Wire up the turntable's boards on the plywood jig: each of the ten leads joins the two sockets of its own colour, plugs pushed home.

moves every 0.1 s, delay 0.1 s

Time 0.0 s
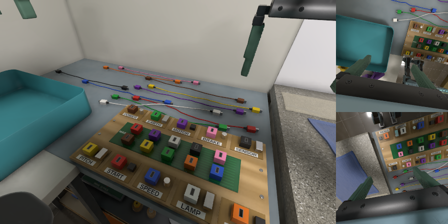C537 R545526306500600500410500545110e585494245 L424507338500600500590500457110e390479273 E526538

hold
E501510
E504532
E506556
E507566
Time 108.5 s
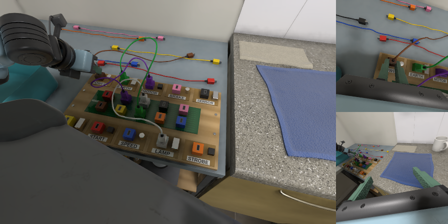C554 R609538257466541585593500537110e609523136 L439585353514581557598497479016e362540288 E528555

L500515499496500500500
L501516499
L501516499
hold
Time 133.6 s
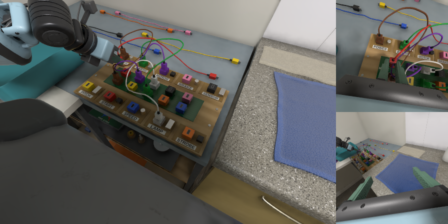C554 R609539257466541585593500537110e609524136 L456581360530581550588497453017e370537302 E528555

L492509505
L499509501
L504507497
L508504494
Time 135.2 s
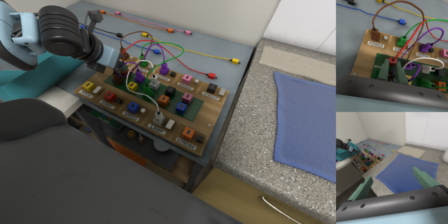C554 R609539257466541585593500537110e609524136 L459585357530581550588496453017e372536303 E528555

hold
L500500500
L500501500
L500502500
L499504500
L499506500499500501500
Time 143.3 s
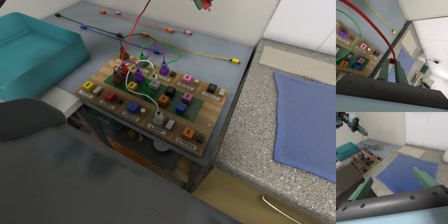C554 R609539257466541585593500537110e609524137 L516534352560579512580440496016e413516328 E528555

L489503495
L497501499500500500500
L500501500
L500500500
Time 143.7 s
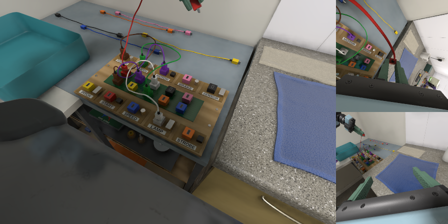C554 R609539257466541585593500537110e609524137 L513535351559579512580441494016e410517327 E528555

hold
B498500508
B493500524
B487500542
B483500555
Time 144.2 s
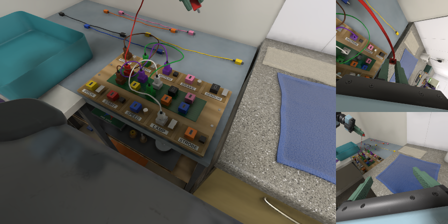C554 R609540257466541585593500538110e609524138 L513535351559580512580441495016e407517324 E528555

B482500560
B483500558
B486500548
B490500533
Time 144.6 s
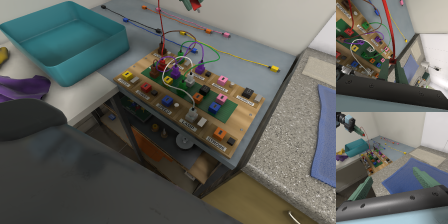C554 R609539257466541585593500537110e610524138 L513535351560579512580440494016e408517326 E528555

B496500515
hold
hold
hold
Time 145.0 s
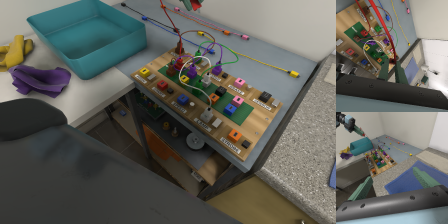C554 R609539257466541585593500537110e609524136 L513535351560579512580441494016e411517327 E528555

hold
hold
hold
hold
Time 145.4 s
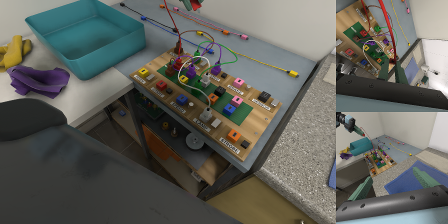C554 R609539257466541585593500537110e609524137 L513535351560579512580441494016e410517327 E528555

hold
L497496496
L492493492501501500500
L482497484507504502500
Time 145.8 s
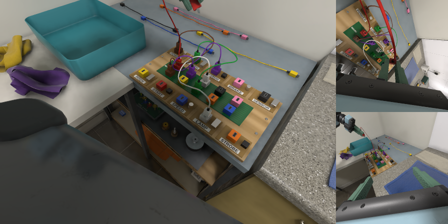C554 R609539257466541585593500537110e609524136 L512534350560579512580441494016e409517326 E528555

L472506478513508505500
L469524480519512509500
L472542487523515511500
L478555495524516513500e476517492
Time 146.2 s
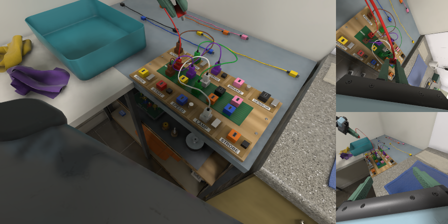C554 R609539257466541585593500537110e609524137 L501540342554581522583452471016e397521323 E528555

L482558501523516514500e483515494
L486556505522516514500
L489553507520515514500
L493543506515511511500
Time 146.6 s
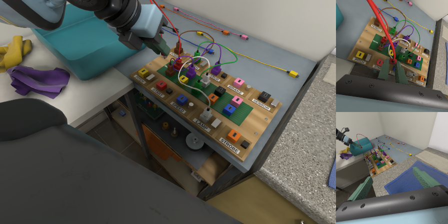C554 R609540257466541585593500537110e609524137 L493565342545581538578484440016e392528321 E528555

L496532504509507507500
L497523502505503504500
L499518501502501502500
L500513500
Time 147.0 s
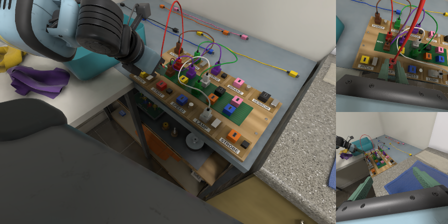C554 R609540257466541585593500537110e609524136 L492577344541580544573500432016e392532321 E528555

L500509500500500500500
L499505500
hold
hold
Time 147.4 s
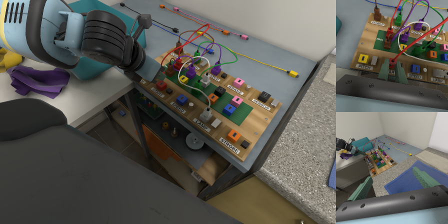C554 R609540257466541585593500537110e609524137 L491582344541580544573501432016e393534322 E528555

hold
hold
hold
hold
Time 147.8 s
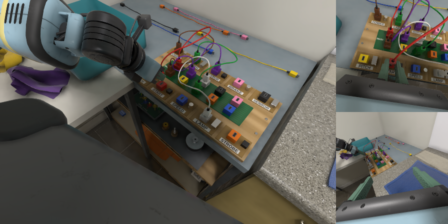C554 R609540257466541585593500537110e609524137 L491582344541580544573500432016e393534322 E528555

hold
hold
L501502500
L500505500e501498500
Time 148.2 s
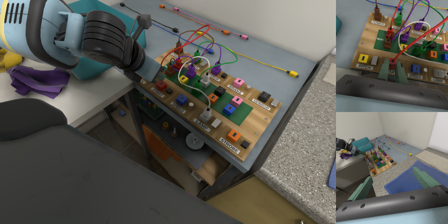C554 R609540257466541585593500537110e609524137 L492582344541580544573500432016e393534322 E528555

L500508500500500501500
L500509500
L500510500
L500509500499500500500
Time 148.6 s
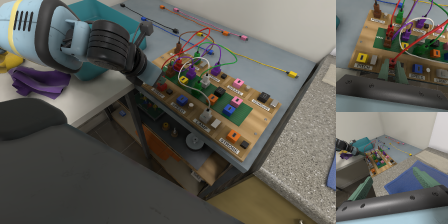C554 R609541258466541585593500537110e609524137 L492586344540580544573501432016e393535322 E528555

L500510500
L500514500498500501500
L500518500497500502500
L500520500496500503500
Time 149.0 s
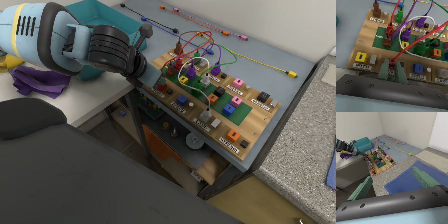C554 R609541258466541585593500537110e609525137 L492587345541579545573501432016e393536323 E528555

hold
L501514501
hold
hold
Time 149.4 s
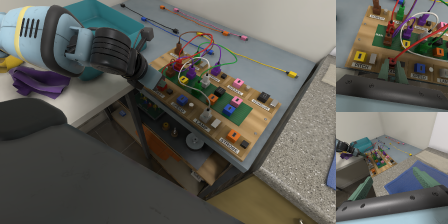C554 R609541258466541585593500537110e609525137 L492589344540580544573501432016e394537323 E528555

hold
hold
L501508500499500501500
L501504500500500500500
L501502500
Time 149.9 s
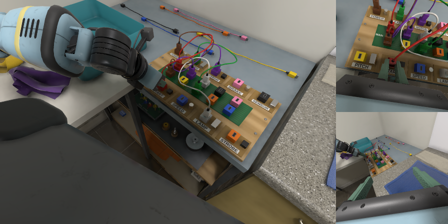C554 R609541258466541585593500537110e609525137 L492589344540580544573501432016e393537322 E528555

L501501500500500500512
hold
hold
hold
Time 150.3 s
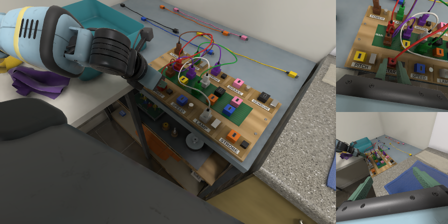C554 R609540258466541585593500537110e609524137 L492589344540580544573501432028e393537322 E528555

L499497500
L498485500500500501500
L497471501501501503500
L494455502502502507500
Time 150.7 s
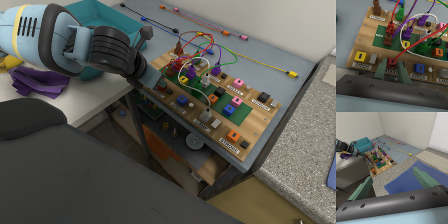C554 R609540258466541585593500537110e609524137 L491585344540581544573501432028e393534322 E528555

L489444504502503512500e504471499
L486439505502504515500e508467500
L484439507502505516500e509468499
L481440510502505517500e509469498
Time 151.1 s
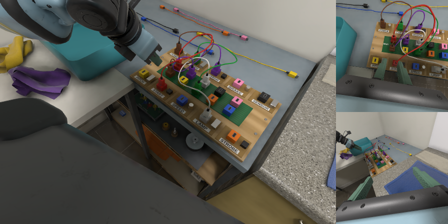C554 R609540258466541585593500537110e609524137 L487564345530584545569513429028e395525322 E528555

L479442513502505517519
L476446520501505516500
L473454527500504515500
L471473535500504513500
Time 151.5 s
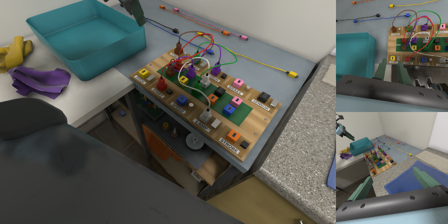C554 R609540258466541585593500537110e609524137 L477537353511589544555531423028e399512321 E528555

L472494539500503511500
L479508532e495504499
L488512520501501502500
L496508508
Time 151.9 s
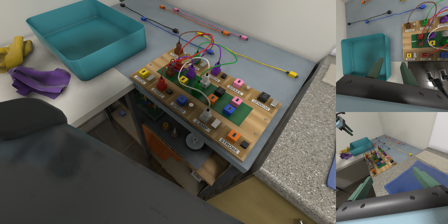C554 R609541258466541585593500537110e609524136 L467534366502590544548537421047e398513320 E528555

L499504502
hold
hold
B500500499
B502500492
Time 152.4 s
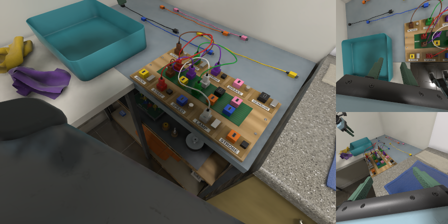C554 R609541258466541585593500537110e609524137 L466536368502590544548538421047e397514320 E528555

B506500480
B510500465
B513500451
B515500441
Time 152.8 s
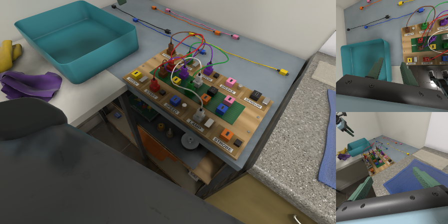C554 R609541258466541585593500537110e608524135 L466536368502590544548538421047e400514323 E528555

B517500433
B519499429
B520499426
B519499428
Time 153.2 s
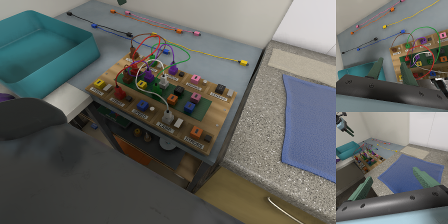C554 R609541258466541585593500537110e608525134 L466536368502590544548538421047e401514324 E528555

B517500433
B515500442
B513500452
L500500500 B510500464
